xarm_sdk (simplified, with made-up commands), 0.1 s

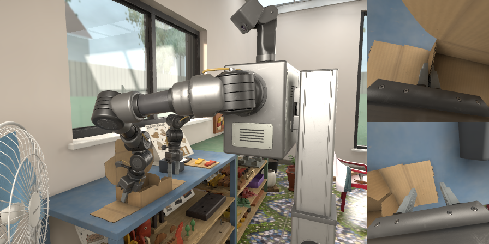R 566 -205 39, 0 7 -100, 0 -100 -7, 59. L 590 140 22, 49 0 -87, -1 -100 0, 3. Base. Camera -152 871 447, 52 -85 -10, -86 -52 -1
right.set_servo_cartesian([566.4, -204.7, 39.5, -176.0, -0.1, -0.3])
right.set_gripper_position(460)
left.set_servo_cartesian([589.9, 140.1, 21.8, -179.9, -29.1, -0.4])
left.set_gripper_position(20)
base.move(0.0, 0.0, 0.0)

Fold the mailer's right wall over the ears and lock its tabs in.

right.set_servo_cartesian([568.5, -201.2, 28.3, -176.1, 0.2, 0.0])
left.set_servo_cartesian([591.4, 140.6, 7.7, -180.0, -28.9, -0.3])
left.set_gripper_position(28)
